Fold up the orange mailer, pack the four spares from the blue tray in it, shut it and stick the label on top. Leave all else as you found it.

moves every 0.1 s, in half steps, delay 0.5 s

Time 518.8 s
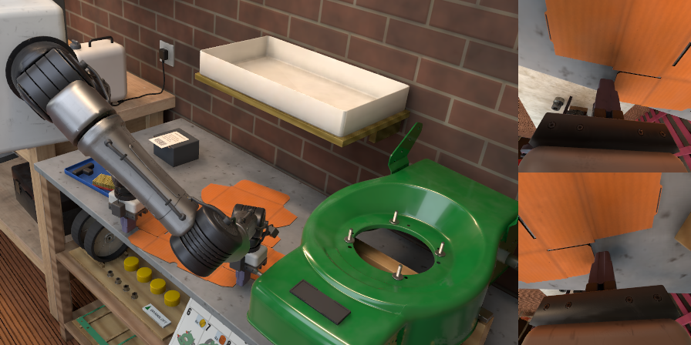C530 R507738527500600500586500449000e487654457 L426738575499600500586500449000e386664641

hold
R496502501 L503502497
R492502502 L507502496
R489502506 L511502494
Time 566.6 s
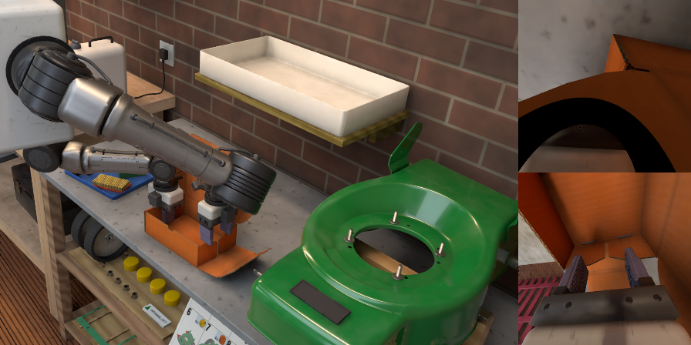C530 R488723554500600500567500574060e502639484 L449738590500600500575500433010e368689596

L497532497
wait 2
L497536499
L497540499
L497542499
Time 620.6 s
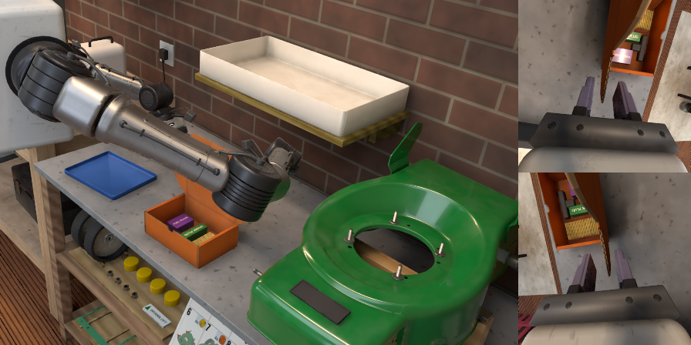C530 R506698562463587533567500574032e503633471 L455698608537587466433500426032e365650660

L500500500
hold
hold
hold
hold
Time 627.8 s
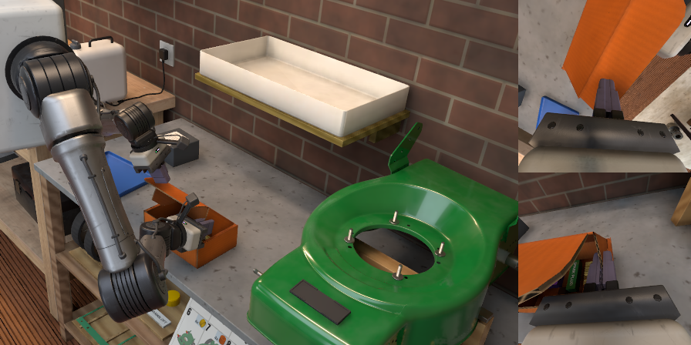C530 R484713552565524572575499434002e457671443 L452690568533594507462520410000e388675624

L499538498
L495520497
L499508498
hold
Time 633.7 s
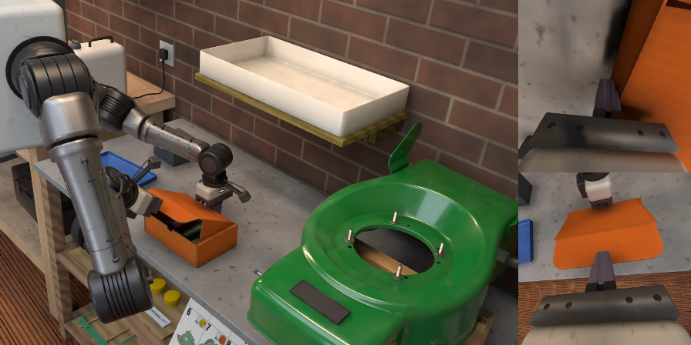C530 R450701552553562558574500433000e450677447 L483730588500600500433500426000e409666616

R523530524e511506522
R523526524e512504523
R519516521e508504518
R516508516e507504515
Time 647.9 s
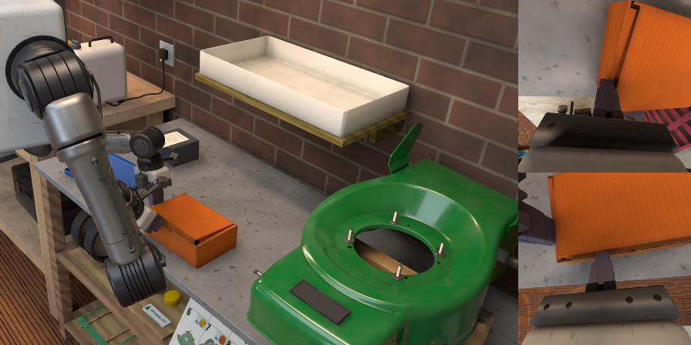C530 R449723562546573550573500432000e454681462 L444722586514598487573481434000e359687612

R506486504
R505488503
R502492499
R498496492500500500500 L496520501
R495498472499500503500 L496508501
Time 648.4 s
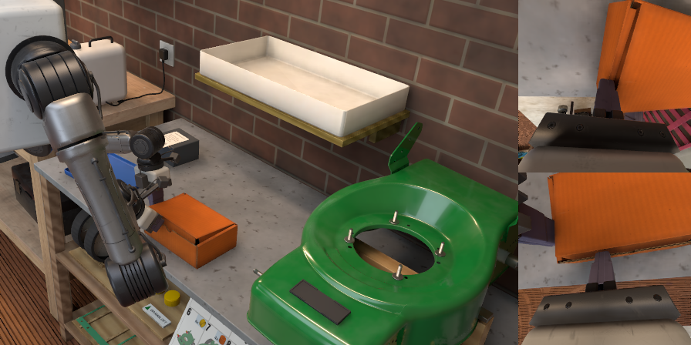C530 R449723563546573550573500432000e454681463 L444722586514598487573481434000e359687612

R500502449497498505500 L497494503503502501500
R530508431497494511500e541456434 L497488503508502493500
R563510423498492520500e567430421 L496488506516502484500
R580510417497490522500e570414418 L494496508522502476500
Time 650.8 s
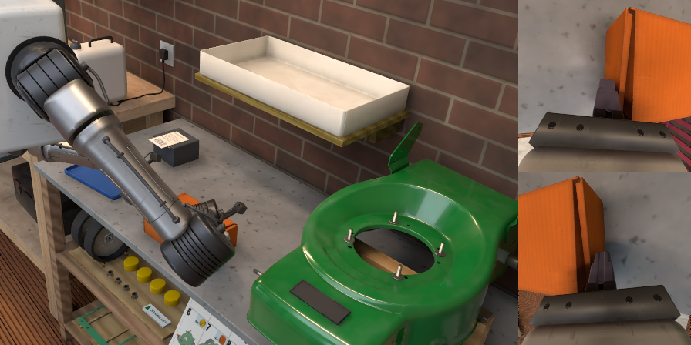C530 R487727547513586550579522443000e484653449 L442727588548586517564479426000e344687612

hold
R494498506501498502500 L503500497498502501500
R497490509492498509500 L506490500489500506500
R502478514485498518500 L512480504482500514500
R507470521480500521500 L518472511477502520500
R511468522475500525500 L521468512471502522500e545492527
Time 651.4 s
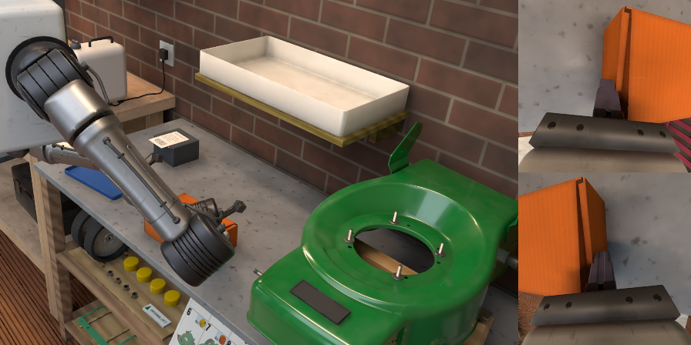C530 R487727548514586549579521442000e484654450 L443727587548586518565479427000e345687610

R512470523471498528500 L522468516468500525500
R513470527470498531500 L523468520467500528500
R518470530468500531500 L526470521465500528500
R519472532468500531500 L528474522465500528500
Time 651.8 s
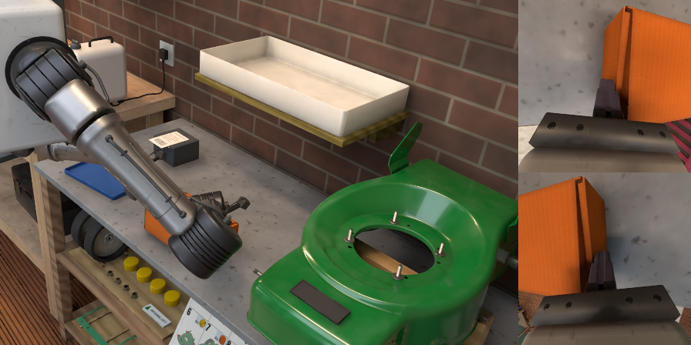C530 R488724549505592539577522440000e489651455 L444724589538592508567478429000e350687613

R519476534468500531500 L529476524465500528500
R521480533470500531500 L529478524467500528500
R519484534471500528500 L529482524468500525500
R519486532473500526500 L526486523470500523500e555476520
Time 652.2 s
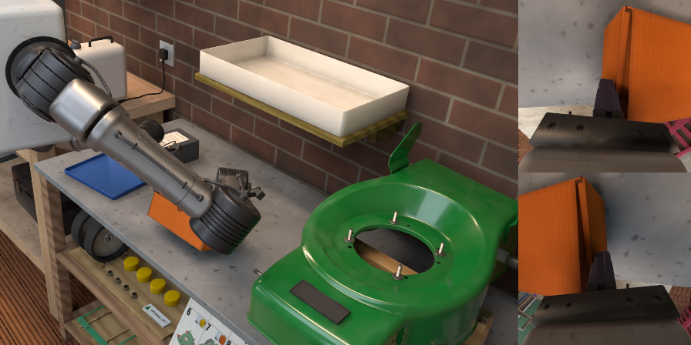C530 R492718553487597520573523435000e494647465 L448718593521597489571477434000e358685617

R515490527478500522500 L523492518475500519500e546470531
R510494524483500518500 L520494515480500515500e538472532
R503496516489500512500 L513496506486500509500e525480524
R499498509 L509498501e513488515
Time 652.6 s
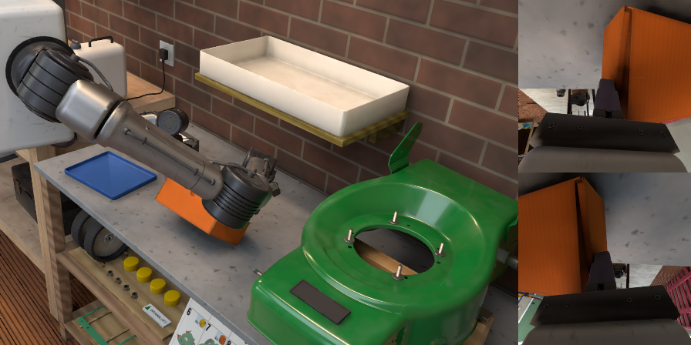C530 R497714559466594497567522429000e498645482 L453714599500594465577478440000e371683620

L505498496498500501500e506494506
R496500506501500502500
hold
R496498506
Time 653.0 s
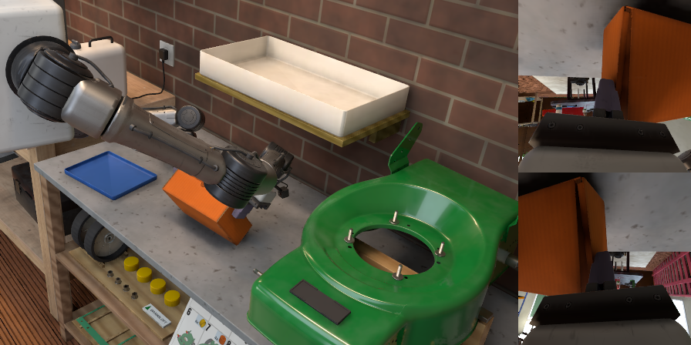C530 R501712563452586482564520426000e498645498 L457712603487586450580479443000e381677625

hold
R494500502504500501500 L503498495499500496500
R489500497511500494500 L496500489507500489500
R480502490518500486500 L489502480515498482500
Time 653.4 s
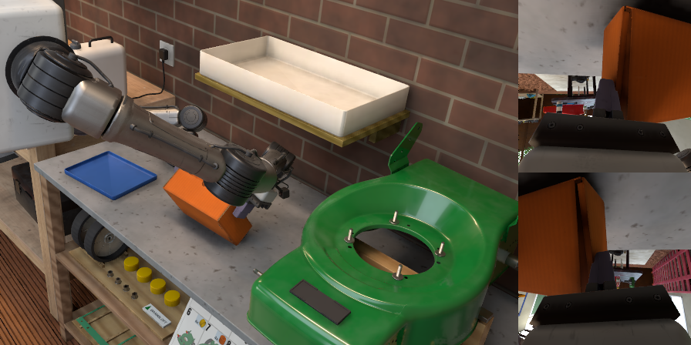C530 R501712564451585480564520426000e497645501 L457712603485585449580480443000e382675627

R475506481525502479500e509498425 L484506471522500478500
R472510478529502478500 L479508469525500475500
R471512476532500475500 L479512469529500472500
R469516476534500474500 L477516470530500469500
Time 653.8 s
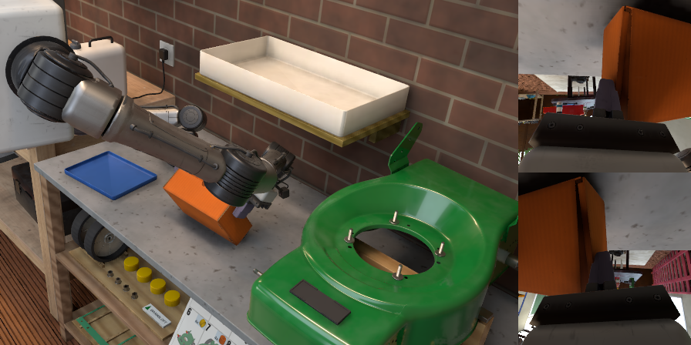C530 R501712563452586482565520427000e497645500 L457712603487586450579479443000e382675627

R469520476535500472500 L477518468532500469500
R469522476535500472500 L479520469532500469500
R470524478535500472500 L482524470532500469500
R473526482536498474500 L482526472532502469500
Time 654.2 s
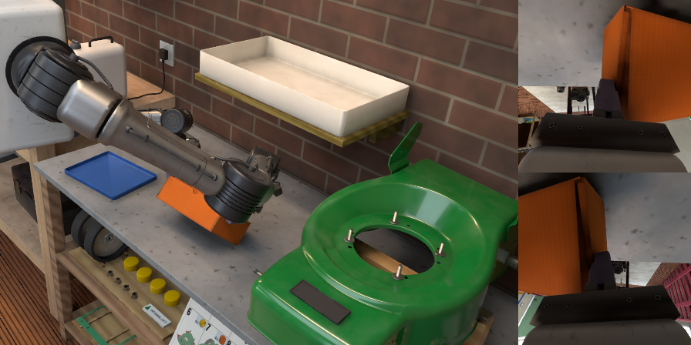C530 R497714559468595498568522430000e499644485 L453714598501594467576477439000e373678627

R476526485534498476500 L484526476528502470500
R480528490530500477500 L489526480527500472500
R481526494527500479500 L492526484524500475500
R484522495522498484500 L495524485519502481500
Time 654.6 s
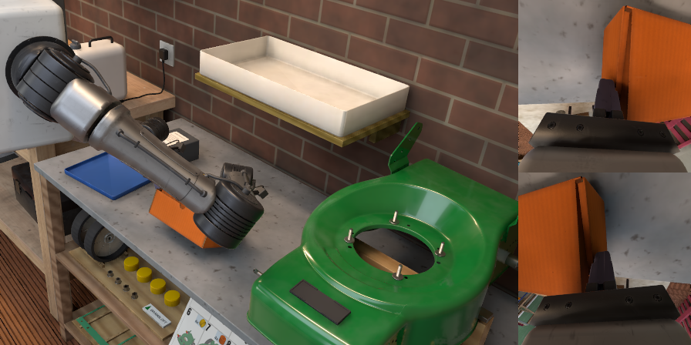C530 R491719553490597522573522436000e496646468 L448719592523597491571477433000e362681625

R487514500512498492500 L499514490509502489500
R494504502 L500506494
R499504498 L496504501
R506504494 L491504505
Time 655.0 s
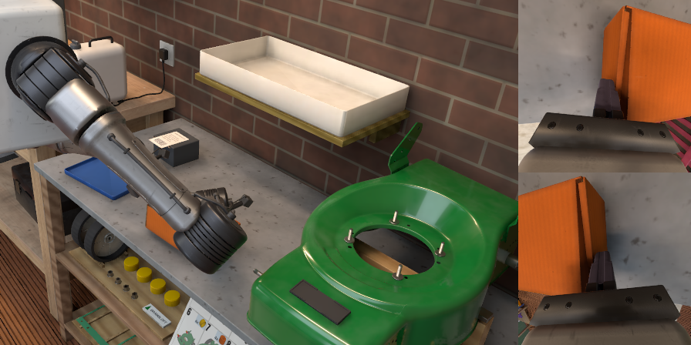C530 R488725549508590543578521441000e489651455 L444725588542590512566479428000e352684620

R506502492 L490504508500500500500
R506500494 L494500506e496494512
L497500503
hold
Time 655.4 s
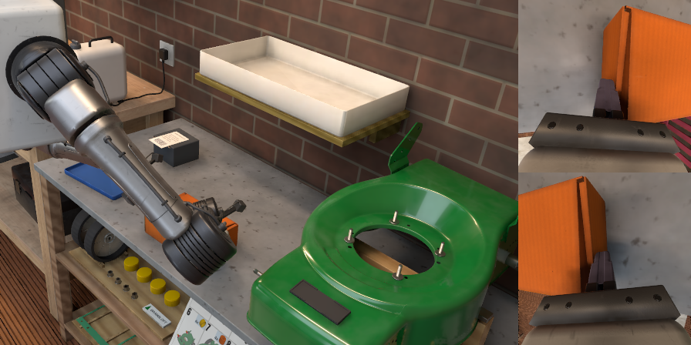C530 R487727548513586549579520443000e484654451 L443727588548586517564479427000e348685617

hold
R500496500 L499496503
R502476499 L490476514
R504452501500500500530e516472491 L479456532506502500530
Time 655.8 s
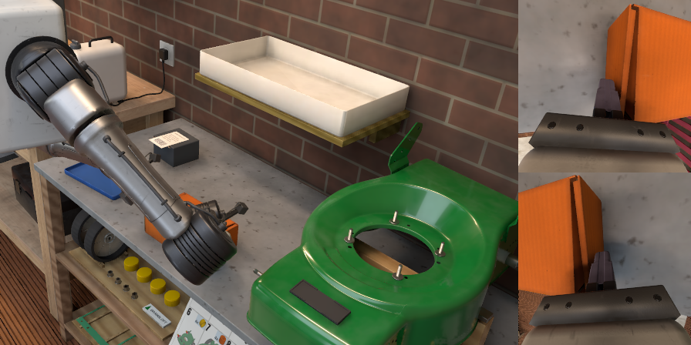C530 R488728546513586550579521443000e485653450 L441727589548586517564478427000e347684619

R497428505494500502500e525464498 L472450564525512506500
R486418515487502504500e527472512 L472450595546522512500
R459444535471504509500e527502556 L475454611559528512500
R430478550458504512500e523528604 L474460614563530513500
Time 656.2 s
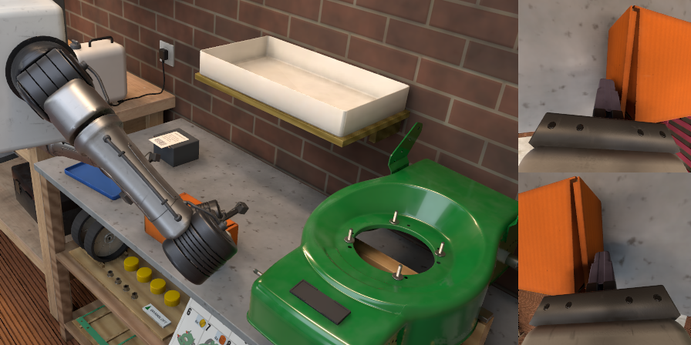C530 R488727546513586550579521443000e485652450 L441727589548586517564478427000e347684619

R416492559452504514500e515538630 L472464612564528515500
R417496556454506513500e503536638 L474470607564528515500
R428516549459504511500 L478482600564530515500
R442538540471502507500 L475496592562530516500
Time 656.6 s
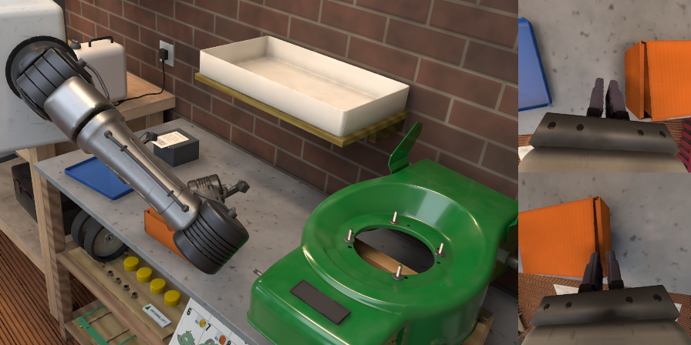C530 R485711549510591539578517440020e491647453 L434715608547581536553506416017e343676635

R462548525484502503500 L471512585562530516500
R484546509 L474520580563530513500
R498538501 L477524577563530513500e483472520
R502530499 L476524575561528514500e489474518
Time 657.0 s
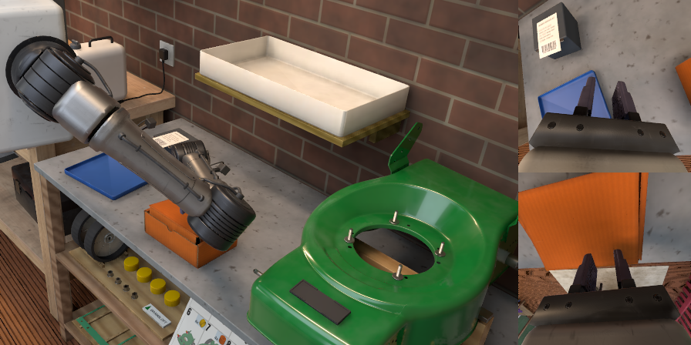C530 R469710560503599511575505434030e492653475 L430708629549565558534547419030e340667645

R501518502 L475524578561528514500
R501502502 L480526574559528512500
R502478499 L498530559541520510500
R507448502 L514530544518510505500
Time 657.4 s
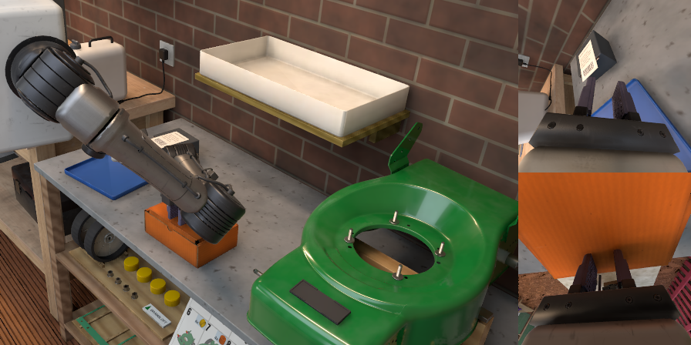C530 R462720565501600500574499433030e488660488 L424711648558539571510584446030e334658653

R533422506 L518518522505502503500
R554414510e539452502
R552430510 L501500502500500500500
R540454508
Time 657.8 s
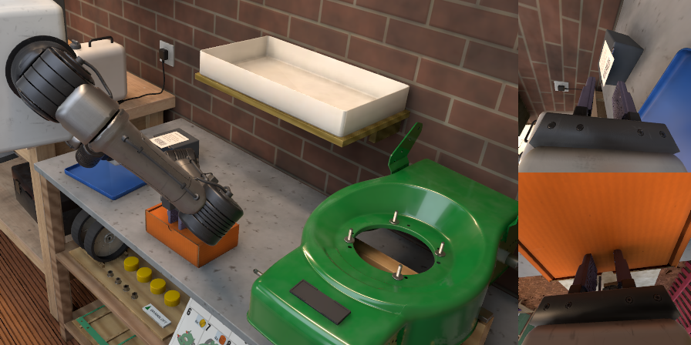C530 R462722565501600500574500433030e487661488 L419717665571513569494599488030e332654656

R523478505
R511492503 L499500498
hold
hold
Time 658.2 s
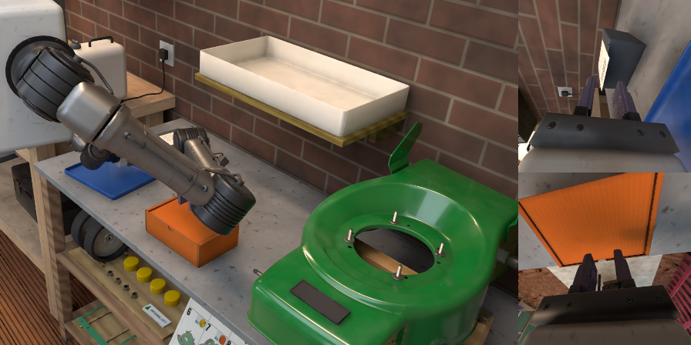C530 R470705566501600500574500433030e492654488 L422720669572511568492599493030e335655655

hold
L518504517
L536506534
L545504540
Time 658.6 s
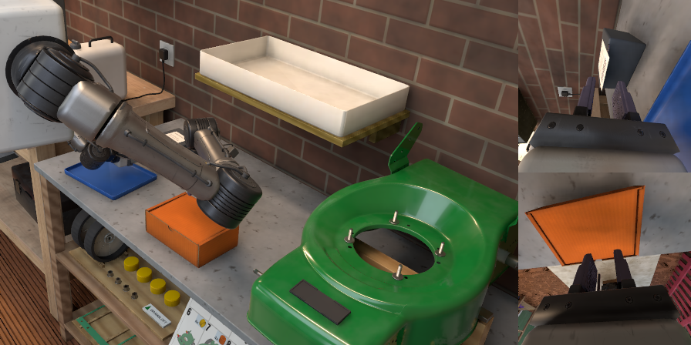C530 R475701567501600500574500433030e495650488 L422720669572511568492599493030e335655655

R500498500 L539504536e533504504
L521504520
hold
hold
L497500499500498500470
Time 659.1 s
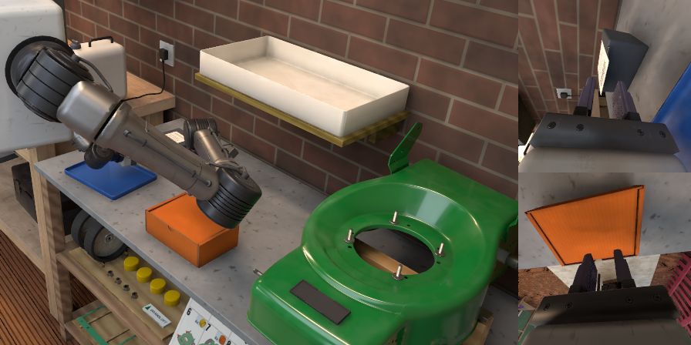C530 R475701567501600500574500433030e495650488 L425721673573511568492599493030e338656655

hold
L500500500500500500500
hold
hold
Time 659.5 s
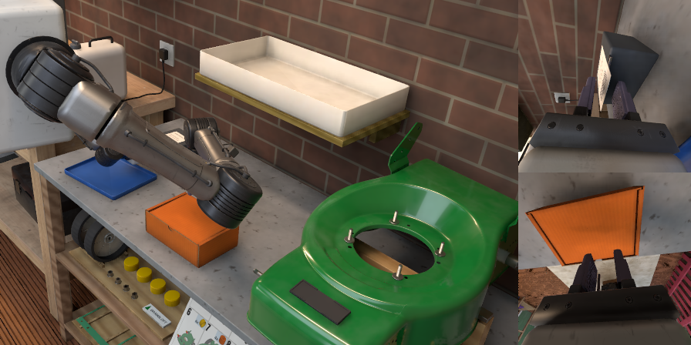C530 R475701567501600500574500433030e495650489 L431721678572511568492599493030e342657655

hold
hold
hold
hold
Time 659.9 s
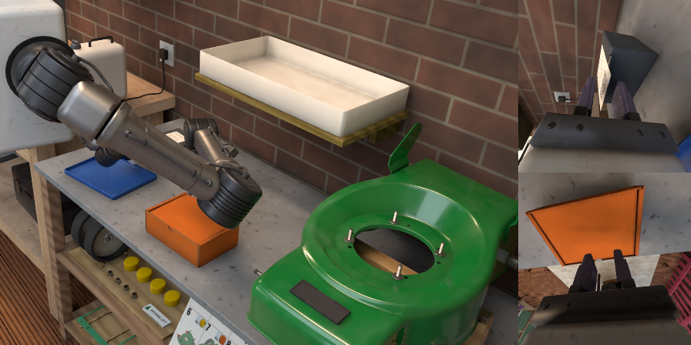C530 R475701567501600500574500433030e495650488 L431721678572511569492599493030e342657655

hold
hold
hold
L491482490
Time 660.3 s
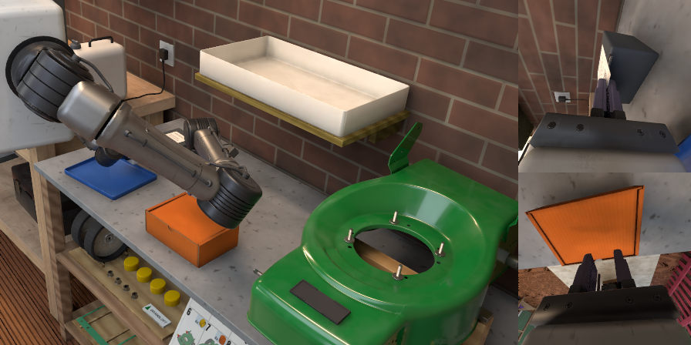C530 R475701567501600500574500433030e495650488 L431721678572510569493600493000e342657655

L482456477
L474444441
L480446412
L504462389500498500500e498514488
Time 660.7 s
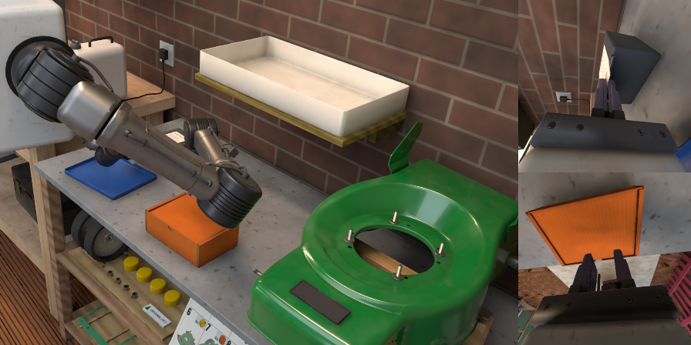C530 R475701567501600500574500433030e495650488 L431721678572509569493600494000e342657655

L523478377e525540473
L534486371499498498500e536556461
L532488372499496498500e541560453
R500500500 L528490373e545562445
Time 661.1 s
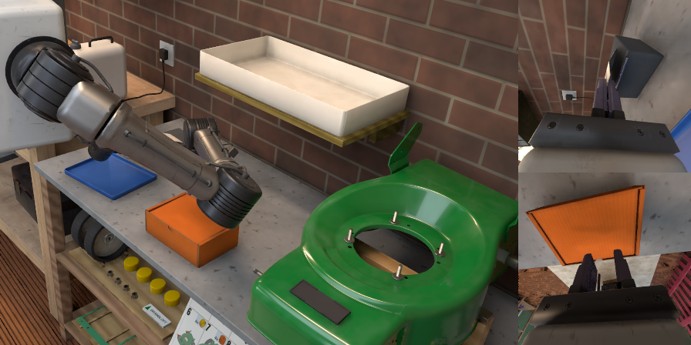C530 R474701567500600500574500433030e495650488 L426710666572511569492599493000e335653657

L530490372502498499500e547562438
L535490375502498499500e553560430
L537492376500498500500e557558423
L544496378500498500500e562554414
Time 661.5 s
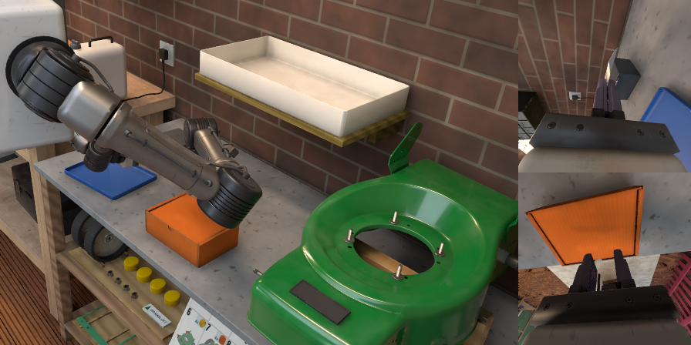C530 R475701567501600500574500433030e495650488 L431706642571511570492599492000e339660652

L549500381500496500500e566548407
L554504383e571540401
L557508385500498500500e571532397
L559510386500498500500e570522393
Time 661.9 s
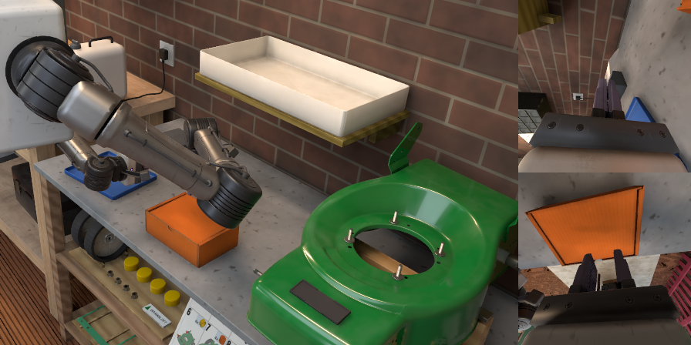C530 R475701567501600500574500433030e495650488 L439704611569511571492599493000e353676634

L557508391500498500500e566512394
L546506415e551504418
L530504444498500501500e534500443
L514504472
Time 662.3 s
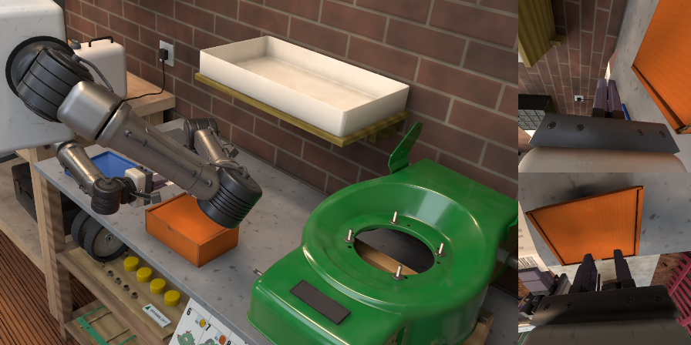C530 R475701567501600500574500433030e495650488 L450704588568510573493599493000e364684618

L505502490500500500500
hold
L500500500
hold
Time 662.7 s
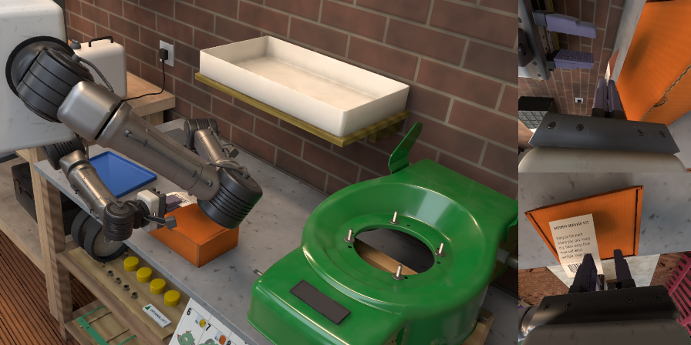C530 R475701567501600500574500433030e495650488 L461706567566510574493599493000e378687596

hold
R501514515 L501522502
R502532531 L501542504
R501550548 L499548504
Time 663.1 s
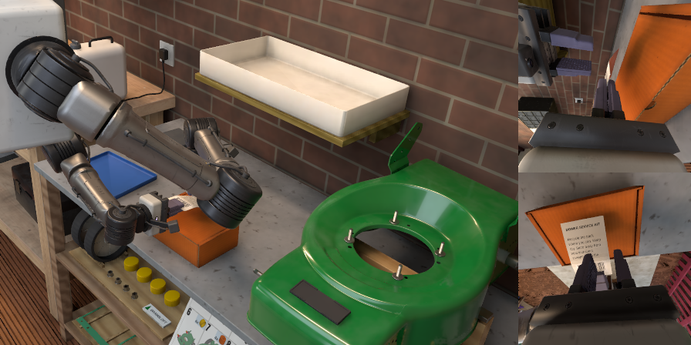C530 R475701567501600500574500433030e495650488 L462706564566510574493599492000e380687592

R503562556500502500500 L501544502498502501500
R503562541 L501526502
R501558523
R501548508
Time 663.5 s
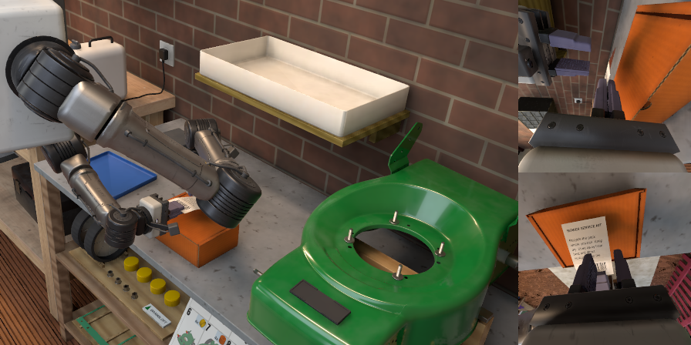C530 R475703569501600500574500433030e495650490 L462710564566510574493599492000e380687592

R500538500
R500520500
L500500500
hold
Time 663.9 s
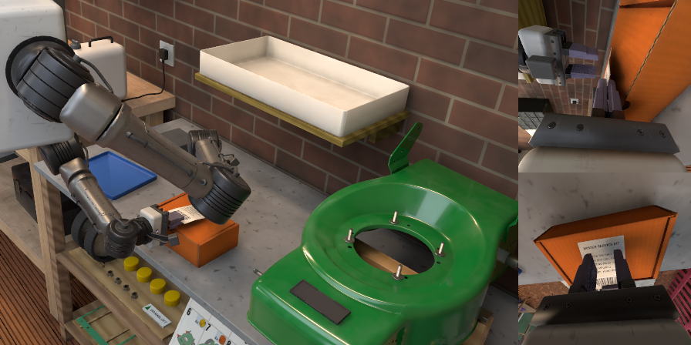C530 R476716579500600500573500432030e490655499 L462717565567511574493599492000e380687589

hold
L500498500500500500515
L497496497
L484494482
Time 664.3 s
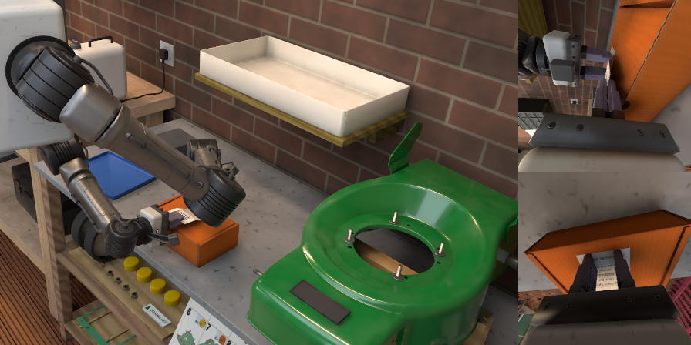C530 R476722580501600500574500432030e487658501 L462717565567511574493599492000e380687590

R499506498 L462492468500502500540
R496496493 L434492478499514503500e457508531
R492484488 L413492503496526506500
R476484478e508494480 L406492535494534508500
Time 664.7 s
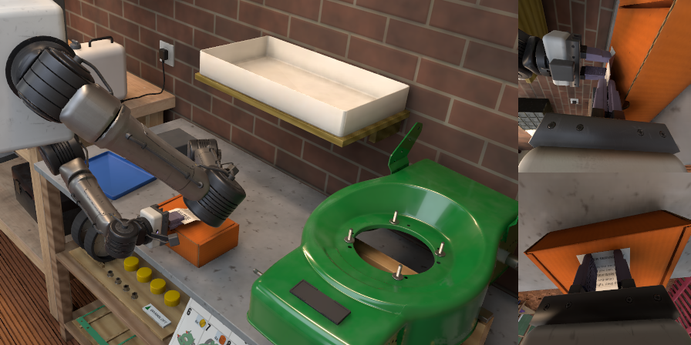C530 R476722580501600500574500432030e487658501 L462717565567511574493599492000e380687589

R465496465 L414492551494538508500
R474514471 L433494545496532506500
R487524487 L452496533497522505500
R499516496 L478498516499510503500
